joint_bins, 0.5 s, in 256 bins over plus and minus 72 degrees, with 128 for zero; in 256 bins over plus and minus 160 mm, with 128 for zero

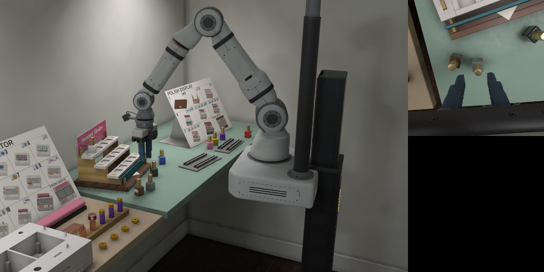R joints -14 30 116 0 34 21, 516 110 139, 0 0 -100, -14 -99 0, 34. Torso joints 570. Camera -242 1734 807, 29 -90 -31, -95 -31 1

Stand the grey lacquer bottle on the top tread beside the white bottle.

127 134 133 127 116 132 79 128
